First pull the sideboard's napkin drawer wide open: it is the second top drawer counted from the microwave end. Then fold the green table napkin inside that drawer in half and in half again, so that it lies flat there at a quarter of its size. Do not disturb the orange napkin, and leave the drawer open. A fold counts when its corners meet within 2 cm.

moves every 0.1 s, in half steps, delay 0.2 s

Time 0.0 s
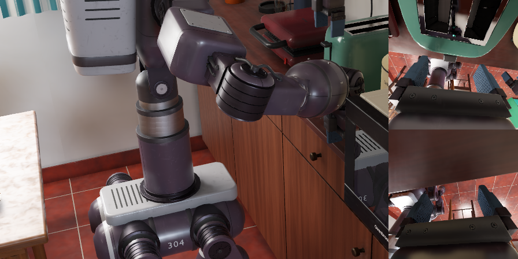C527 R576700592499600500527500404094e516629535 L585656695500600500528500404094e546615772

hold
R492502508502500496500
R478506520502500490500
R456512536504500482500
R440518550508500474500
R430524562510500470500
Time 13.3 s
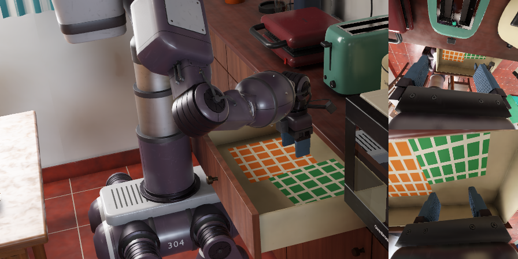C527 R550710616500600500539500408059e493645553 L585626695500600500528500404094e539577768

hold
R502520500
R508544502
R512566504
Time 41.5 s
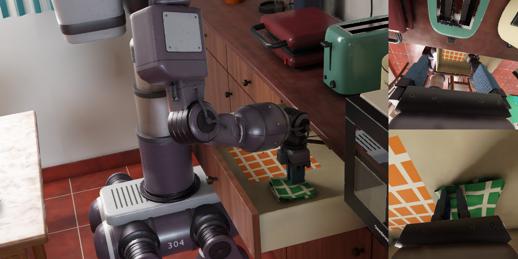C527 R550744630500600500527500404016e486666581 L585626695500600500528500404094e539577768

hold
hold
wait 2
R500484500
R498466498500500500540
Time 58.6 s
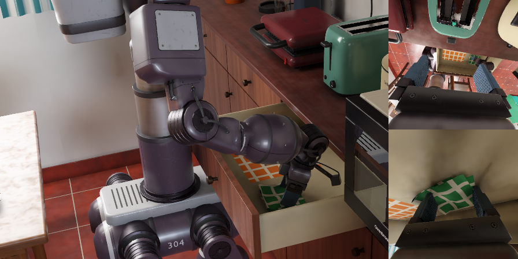C527 R541742610463593505489501401072e486664576 L585626695500600500528500404094e539577768

R498506498500500500494
R498506496
R498506494500500500494
R498506492
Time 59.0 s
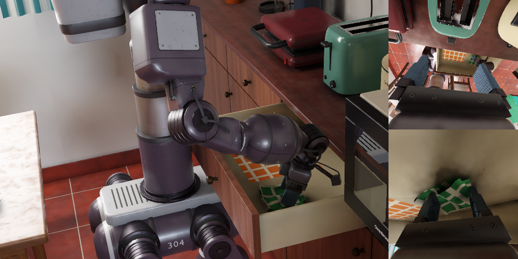C527 R541742610463593505489501401061e486664575 L585626695500600500528500404094e539577768

R498506492
R496506492
R496506492
hold
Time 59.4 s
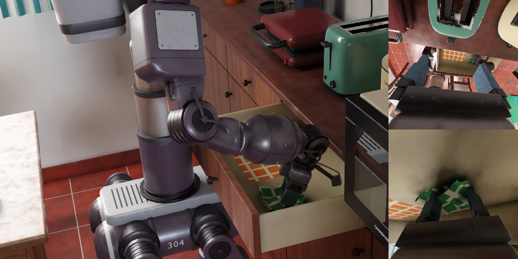C527 R541742609463593505489501401055e486663575 L585626695500600500528500404094e539577768

hold
R498506496
hold
R498506496500502500500
R498508498500502494500
R496508498500500486500
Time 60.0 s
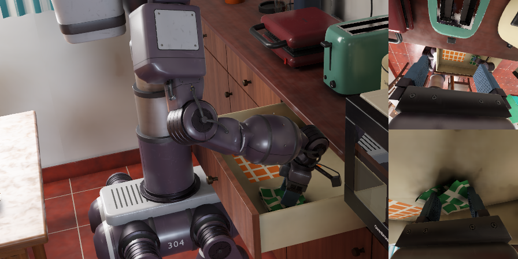C527 R541742608463593505489501401055e485663575 L585626695500600500528500404094e539577768

R496508498498500478500
R496510500498500474500
R496510500498500472500
R498510498498500472500
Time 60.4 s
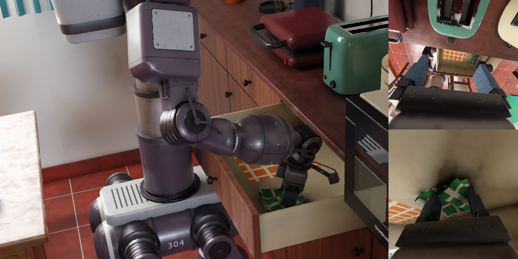C527 R541743608477597504489502401055e479663573 L585626695500600500528500404094e539577768

R498510500498500474500
R498510500498500476500
R498508500498500482500
R498508500500500488500
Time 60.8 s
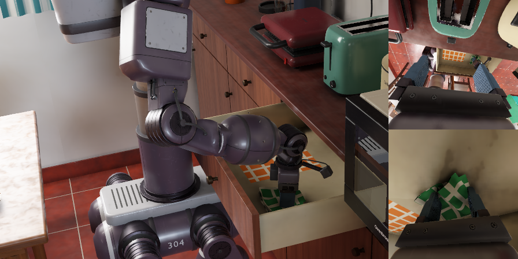C527 R541744608497600502489502401055e471662572 L585626695500600500528500404094e539577768

R498508498500500494500
hold
hold
R498508502502500500507
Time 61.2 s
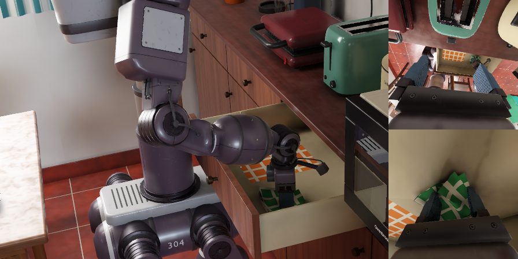C527 R540744608502600501489501401055e469662572 L585626695500600500528500404094e539577768

R500508504502500502514
R500508506
R500508508502500500519
R500508510
R500508506502500498508
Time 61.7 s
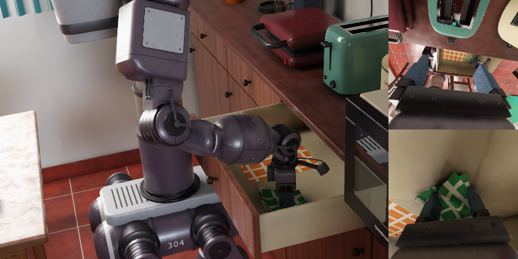C527 R541744609501600501489501401065e470662573 L585626695500600500528500404094e539577768

R500508506
R498508504
R500508506
R500508508
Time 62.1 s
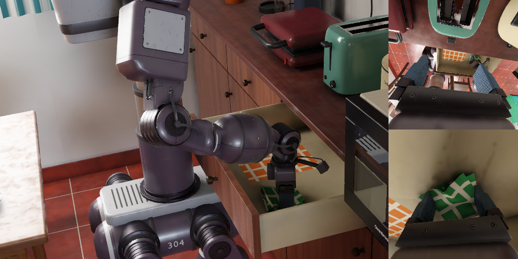C527 R541744611501600500489501401080e470663573 L585626695500600500528500404094e539577768

hold
hold
hold
hold
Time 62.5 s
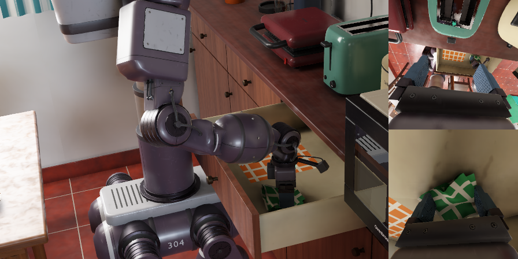C527 R541744611501600500490500401080e470663574 L585626695500600500528500404094e539577768

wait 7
R498502502492500502500
R498498502482502504490
R498496502480500504500
R498496504482500502490
R500498506486500500500
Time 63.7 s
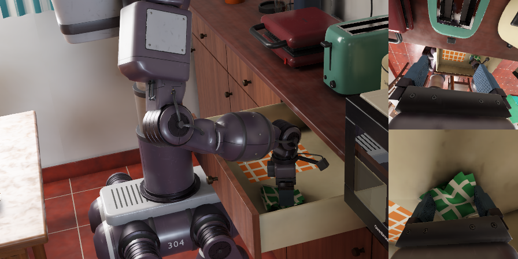C527 R541743611499600491489491401080e472664575 L585626695500600500528500404094e539577768

R500500510488500502500
R502502512492500502480
R502504512496500500500
R502504510502500498500
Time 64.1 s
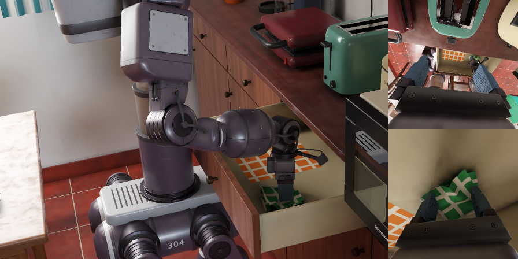C527 R541742614498599483489483402055e474665578 L585626695500600500528500404094e539577768

R500506510510500498500
R500510506516500498500
R500510502520500498500
R500510500520500498500
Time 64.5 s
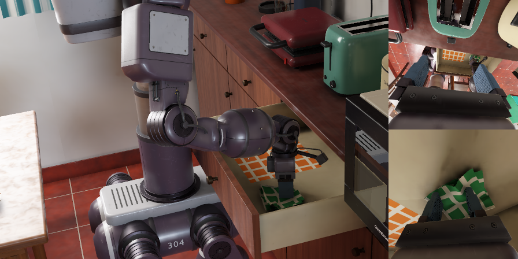C527 R541743615499599489489489401049e473665578 L585626695500600500528500404094e539577768

R500508498516500498500
hold
hold
hold
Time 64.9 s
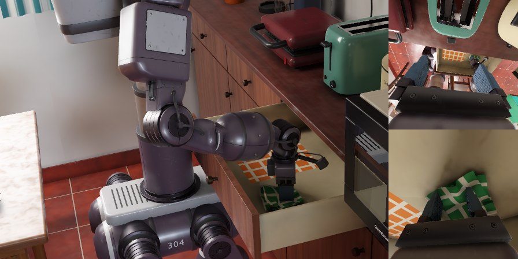C527 R541744615500600501489501401049e471664576 L585626695500600500528500404094e539577768

R500504500500500500505
R500504502
R500504504502500500500
R500504504504500500509
R500504502504500500500
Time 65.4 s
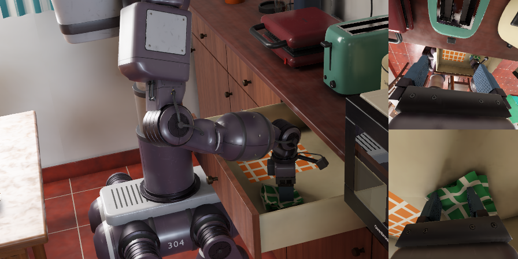C527 R541744616500600500489501401054e471665576 L585626695500600500528500404094e539577768

R500504500504500500508
R500504504
R500504506502500500508
R500504508
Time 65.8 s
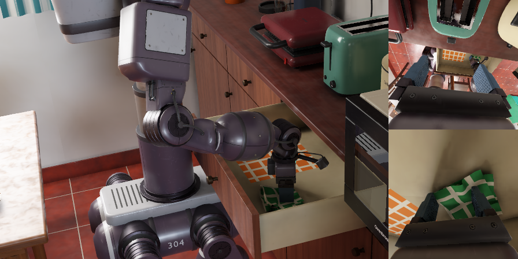C527 R541744617500600502489502401070e471665577 L585626695500600500528500404094e539577768

R500504508500500500505
R500504510
R500504510
R500504510
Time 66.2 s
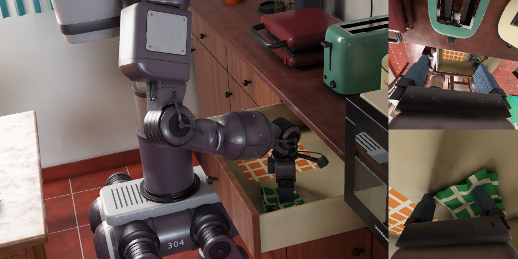C527 R542744618500600501489501401083e472665578 L585626695500600500528500404094e539577768

R500502508
R500488504
R500472502
R498460498502498498500
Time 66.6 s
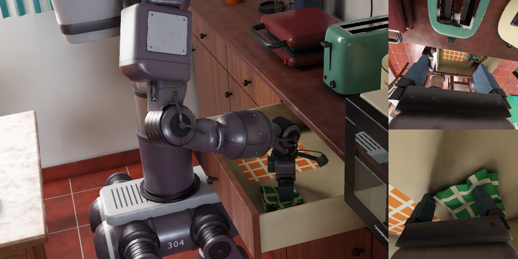C527 R542743620500600502489502401082e472665578 L585626695500600500528500404094e539577768

R496456496500492500500
R494452490498482500500e504478462
R492450482498470500500
R488450476498462500500
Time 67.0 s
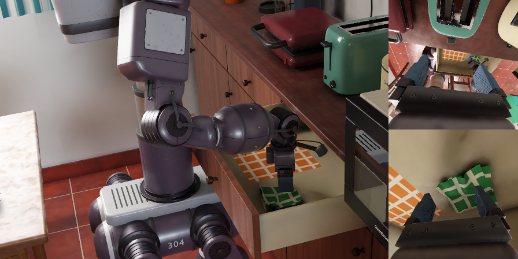C527 R541733619500600502496502400082e471663573 L585626695500600500528500404094e539577768

R486450476498460500500
R488460482498468500500
R492472486500478500500
R496486492500488500500
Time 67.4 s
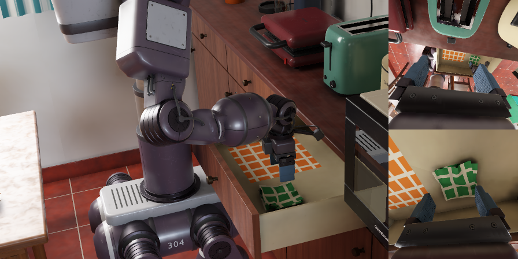C527 R538723614500600500522500402082e472655562 L585626695500600500528500404094e539577768

hold
hold
hold
R498516506500500500460
R496532510500500500460
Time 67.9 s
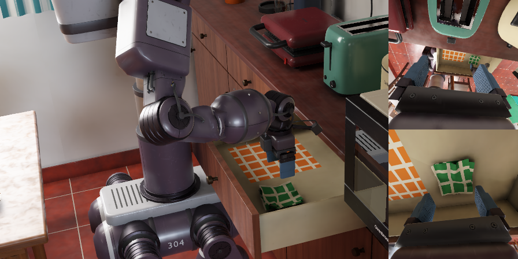C527 R538721613500600500527500404082e472653560 L585626695500600500528500404094e539577768

R492548516500500500460
R492554516
R494548514
R496538508500500500460
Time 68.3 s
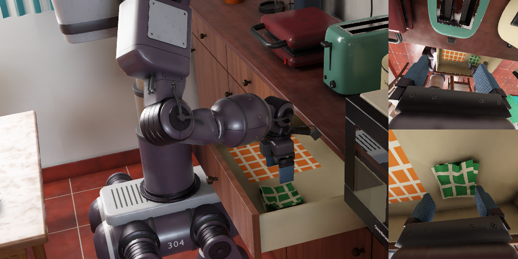C527 R537729615500600500527500404079e472657564 L585626695500600500528500404094e539577768

R498530504
R500528500
R500528498
R500528500
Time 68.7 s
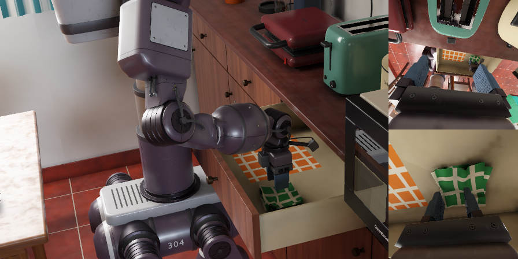C527 R536737617500600500527500404042e473659567 L585626695500600500528500404094e539577768

R500526502
R502524502
R512514502
R522504504
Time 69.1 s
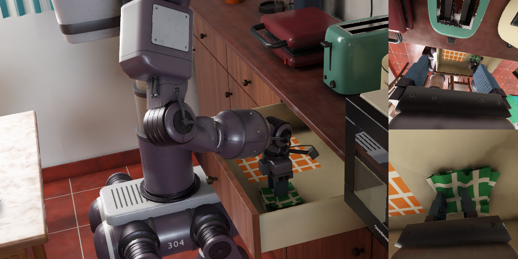C527 R536743617500600500528500404032e473660569 L585626695500600500528500404094e539577768

R530504508
R532504508
R532504508
R526500508
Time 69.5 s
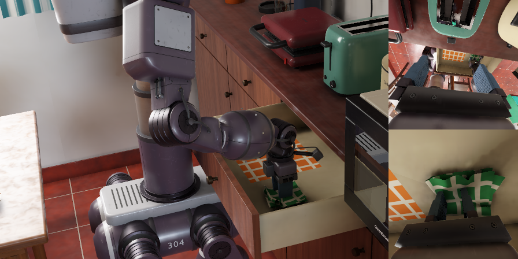C527 R541744618500600500528500404032e478662571 L585626695500600500528500404094e539577768

R516484504
R506466502500500500540
R496454496
R490454490
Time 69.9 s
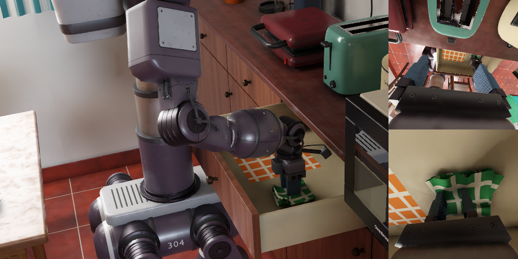C527 R545742619500600500528500404032e480662571 L585626695500600500528500404094e539577768

R484468482
R480484476
R478500474
R480512480
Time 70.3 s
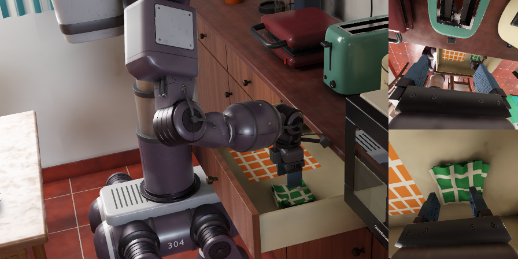C527 R543734617500600500527500404072e477658566 L585626695500600500528500404094e539577768

R486522488
R494528494
R500530498
R502530500
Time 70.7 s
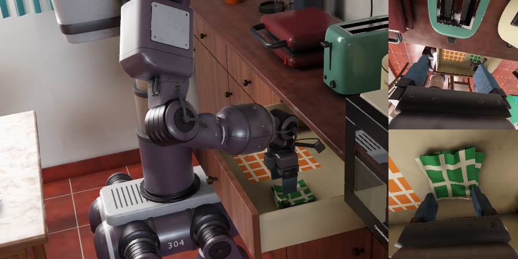C527 R539736613500600500527500404072e474658565 L585626695500600500528500404094e539577768

R500530500
R500528500
R500516500
hold
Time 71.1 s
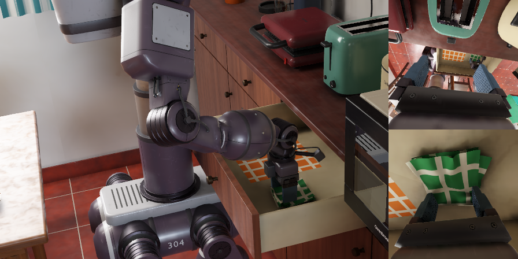C527 R539743613500600500528500404072e475660568 L585626695500600500528500404094e539577768

hold
hold
hold
R500486500
R500464498500500500522
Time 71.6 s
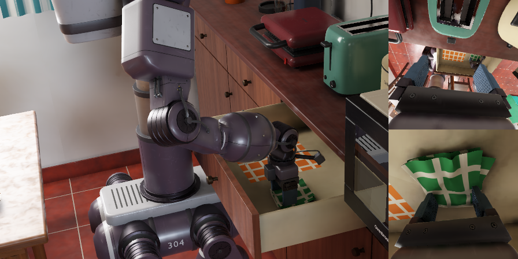C527 R539744613500600500528500404072e475660568 L585626695500600500528500404094e539577768

R504444490
R508432478
R514424462
R518420446
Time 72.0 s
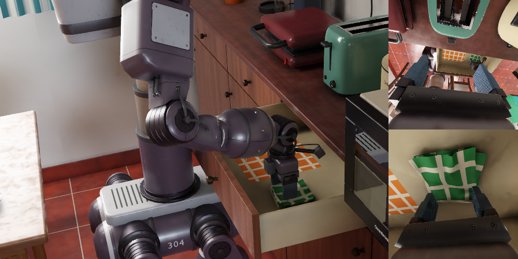C527 R540735611500600500528500404073e474656563 L585626695500600500528500404094e539577768

R520422442
R520428448
R514444460
R508462472
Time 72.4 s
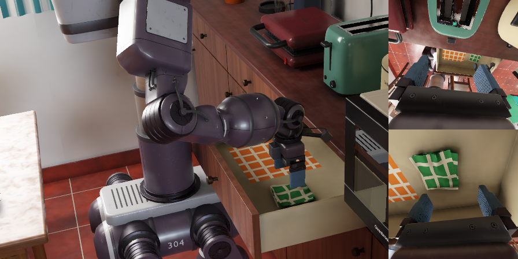C527 R544718601500600500528500404094e475647553 L585626695500600500528500404094e539577768

R504480486
hold
hold
hold
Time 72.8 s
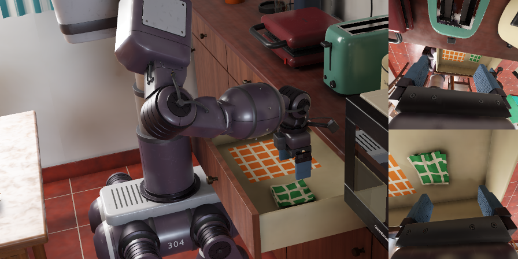C527 R545711596500600500527500404094e475643549 L585626695500600500528500404094e539577768

R508516510500500500460
R516536520500500500460
R524556530500500500460
R528568538
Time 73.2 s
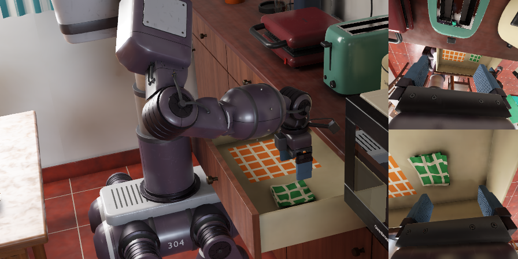C527 R547715598500600500527500404094e477646552 L585626695500600500528500404094e539577768

R530572542502500500460
R528570540502500500468
R522558530
R514544520
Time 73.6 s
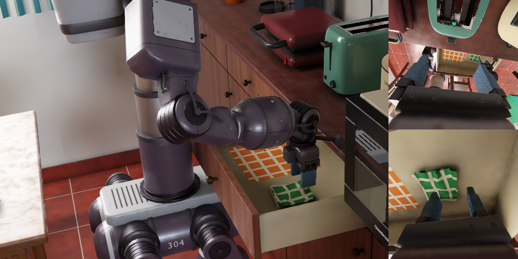C527 R553730606499600501528501404054e484655562 L585626695500600500528500404094e539577768

R508534510
R502530504
R500526502
R500526500
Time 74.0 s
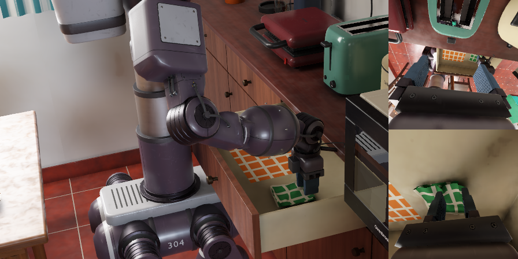C527 R555738609500600501528501404035e487658567 L585626695500600500528500404094e539577768

R500526500
R500524500
R500514500
R500504500
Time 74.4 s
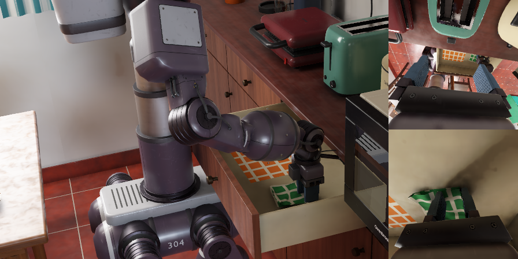C527 R555744609500600501528501404035e487660569 L585626695500600500528500404094e539577768

hold
hold
R500486498
R498468498500500500540
R498450494500500500540
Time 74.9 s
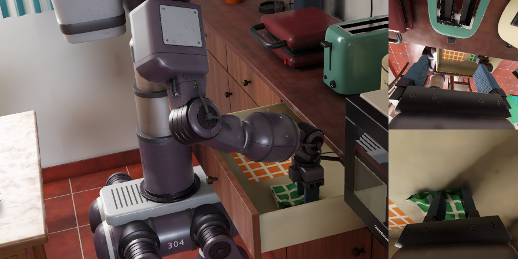C527 R555744609500600501528501404035e487660569 L585626695500600500528500404094e539577768

R494438488500500500540
R490426474500500500540
R482420464498500500539
R480418458
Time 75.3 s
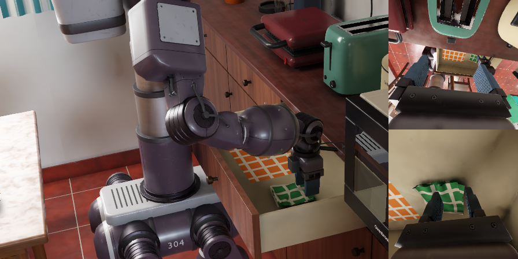C527 R554732607500600501528501404062e484655562 L585626695500600500528500404094e539577768

R480418456
R482420458
R484428462
R486446472500500500500
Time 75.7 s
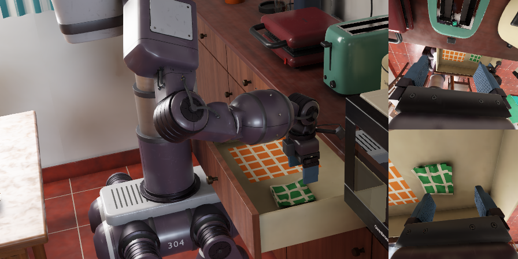C527 R550715598500600500528500404093e479645551 L585626695500600500528500404094e539577768

R490462480
R496480490
R500494496
hold
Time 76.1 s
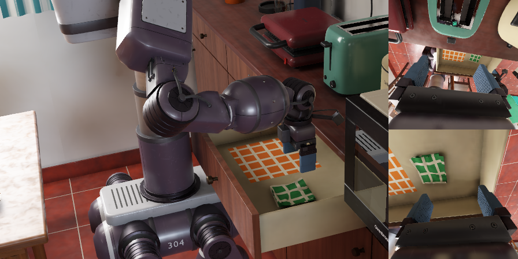C527 R547704592500600500528500404093e476639546 L585626695500600500528500404094e539577768

hold
hold
hold
hold
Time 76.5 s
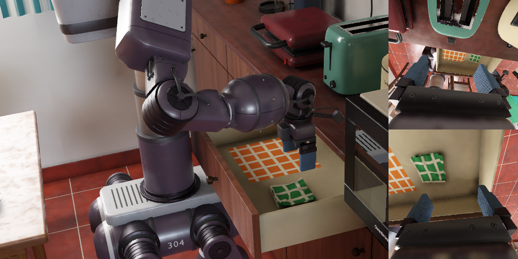C527 R548704592500600500527500404093e476639546 L585626695500600500528500404094e539577768

hold
hold
hold
hold
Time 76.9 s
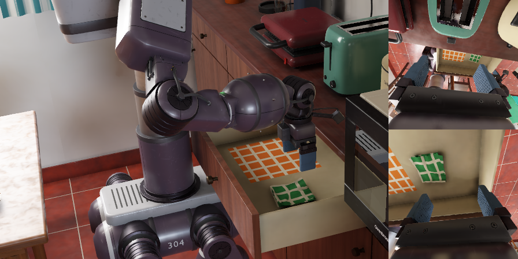C527 R548704592500600500527500404093e476639546 L585626695500600500528500404094e539577768

hold
hold
hold
hold
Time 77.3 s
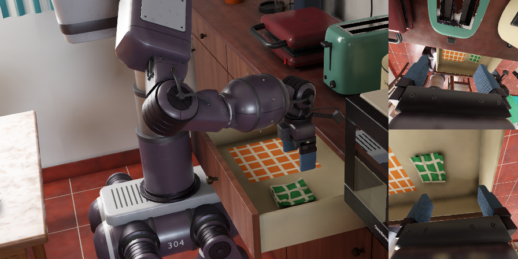C527 R548704592500600500527500404093e476639546 L585626695500600500528500404094e539577768

done
